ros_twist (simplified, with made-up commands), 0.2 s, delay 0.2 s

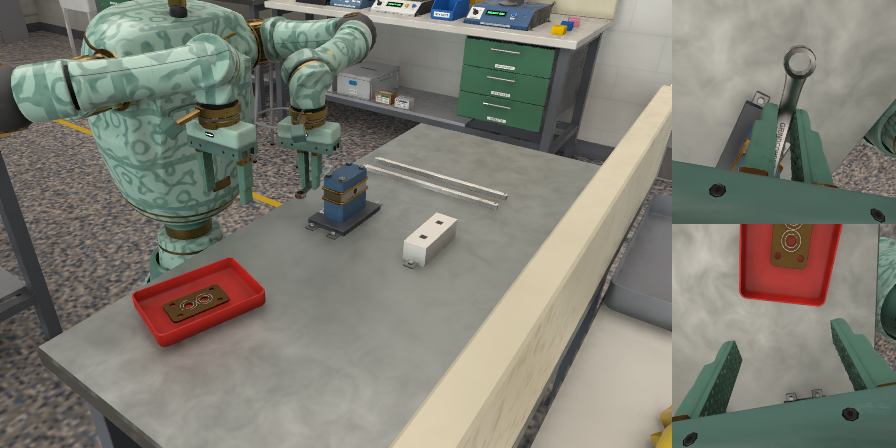R 450 -244 211, 0 0 -100, -100 -4 0, 74. L 471 -47 154, 1 0 -100, -97 -23 -1, 12. Base. Camera 1073 -791 629, -50 69 -51, 81 59 0

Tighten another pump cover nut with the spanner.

right_twist: {linear: {x: 0.000, y: 0.000, z: 0.000}, angular: {x: 0.00, y: 0.00, z: 0.00}}
right_gripper: {position: 0.074}
left_twist: {linear: {x: -0.010, y: -0.012, z: -0.058}, angular: {x: -0.03, y: -0.03, z: -0.12}}
left_gripper: {position: 0.000}
cmd_vel: {linear: {x: 0.000, y: 0.000}, angular: {z: 0.00}}
